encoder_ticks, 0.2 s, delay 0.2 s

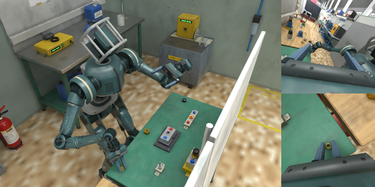R joints 17 50 -17 119 36 -92 -135, 463 -337 876, 45 -12 -89, -26 -97 0, 21. L joints 62 16 -14 90 -63 88 -17, 442 45 1254, -26 -96 -7, -93 22 30, 110. Torso joints 381. Base. Camera 1034 -831 2007, -50 59 -63, 78 63 -3
2236,2612,1856,3402,2456,1001,517,21,2750,2233,1886,3073,1332,3047,1856,110,381,0,0,2048

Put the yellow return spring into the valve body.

2241,2610,1853,3403,2456,995,520,0,2750,2233,1886,3073,1332,3047,1856,110,381,0,0,2048
